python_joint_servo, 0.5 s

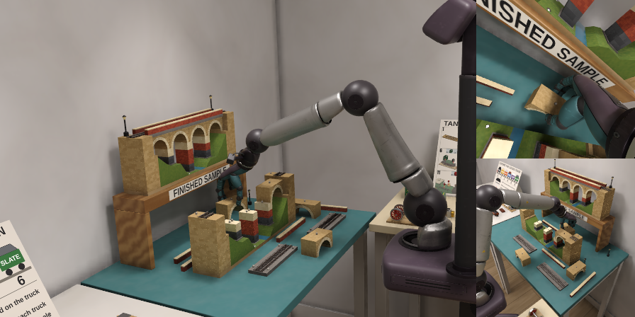R joints -9 29 -10 83 -6 31 18, 670 8 109, 0 0 -100, 98 -21 0, 45, tips 15 16 124, 24 76 125, 6 76 125, -10 42 56, -22 42 51. Torso joints 530. Camera -161 1477 643, 46 -86 -23, -88 -46 -6
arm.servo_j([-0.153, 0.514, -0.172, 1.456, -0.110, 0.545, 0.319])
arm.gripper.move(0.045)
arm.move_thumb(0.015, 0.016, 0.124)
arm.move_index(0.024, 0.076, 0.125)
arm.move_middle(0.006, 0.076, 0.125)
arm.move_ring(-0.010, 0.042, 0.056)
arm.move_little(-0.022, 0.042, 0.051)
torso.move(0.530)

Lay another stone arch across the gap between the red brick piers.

arm.servo_j([-0.195, 0.242, -0.124, 1.584, -0.116, 0.675, 0.239])
arm.gripper.move(0.030)
arm.move_thumb(0.016, 0.037, 0.120)
arm.move_index(0.023, 0.066, 0.123)
arm.move_middle(0.006, 0.066, 0.123)
arm.move_ring(-0.010, 0.042, 0.057)
arm.move_little(-0.021, 0.041, 0.051)
